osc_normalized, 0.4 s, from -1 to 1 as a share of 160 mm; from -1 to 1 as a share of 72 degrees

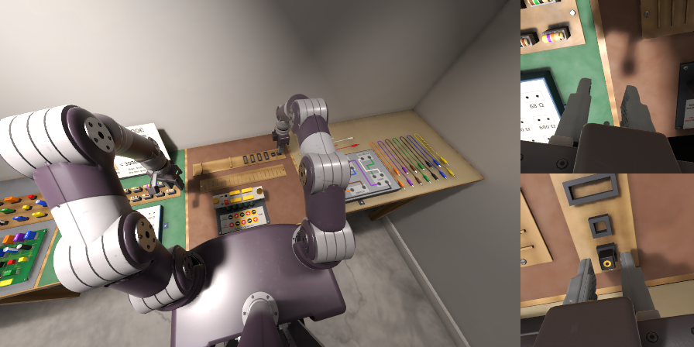R 560 -243 50, -1 0 -100, 100 -2 -1, 28. L 398 244 135, -1 0 -100, -33 -94 0, 33. Base. Camera 10 -15 754, 51 -11 -85, -22 -98 0

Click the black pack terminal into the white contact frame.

[-0.001, -0.005, -0.101, -0.001, -0.001, -0.004, 0.41, 0.000, 0.000, 0.000, 0.000, 0.000, 0.000, 0.29, 0.000, 0.000, 0.000]
